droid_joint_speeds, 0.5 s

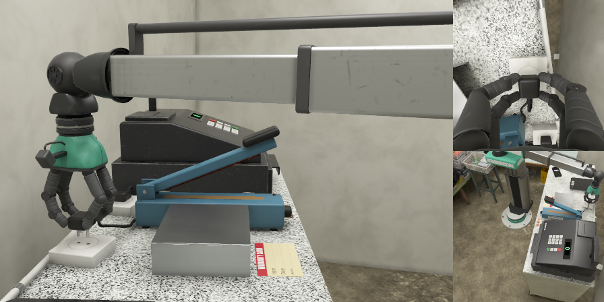R joints -79 219 264 0 -90 -10, 232 944 73, 1 0 -100, 2 100 0, 29, tips 18 -21 145, 18 23 145, -18 24 145, -18 -21 146. Torso joints 909. Camera -371 545 333, 95 22 -20, 23 -97 1

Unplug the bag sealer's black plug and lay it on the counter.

[0.00, 0.001, 0.000, -0.25, -0.15, 0.49, 0.89, 0.000, 0.000, 0.000, 0.000, 0.000, 0.000, 0.000, 0.000, 0.000, 0.000, 0.000, 0.000, -0.001]
